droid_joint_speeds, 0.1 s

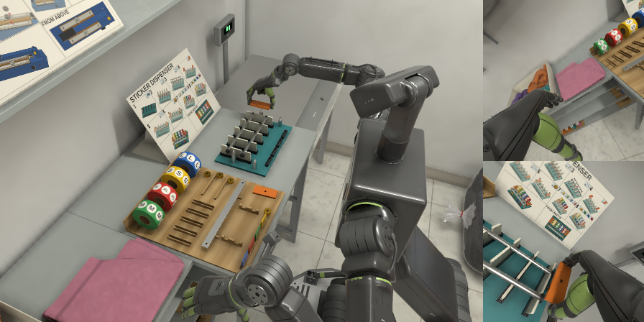R joints 38 83 -34 94 76 -58 16, 481 -507 883, 0 0 -100, 100 -9 0, 81, tips 15 0 124, 23 98 126, 7 96 125, -10 41 60, -21 40 54. L joints 140 107 -100 125 -91 95 -161, 310 438 1020, -1 0 -100, -100 0 1, 96, tips 15 12 123, 21 -106 124, 4 -106 125, -13 -107 122, -28 -104 102. Torso joints 327. Base. Camera 147 783 1792, 23 -70 -68, -95 -31 0

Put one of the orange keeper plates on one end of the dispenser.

[-0.02, -0.01, -0.02, -0.05, 0.02, 0.05, -0.05, 0.30, 0.000, 0.000, 0.000, 0.000, 0.000, 0.000, 0.000, 0.000, 0.000, 0.000, 0.000, 0.000, 0.000, 0.000, 0.000, 0.00, 0.00, 0.00, 0.00, 0.00, 0.00, 0.00, 0.00, 0.000, 0.000, 0.000, 0.000, 0.000, 0.000, 0.000, 0.000, 0.000, 0.000, 0.000, 0.000, 0.000, 0.000, 0.000, 0.000, 0.000, 0.000, 0.00]
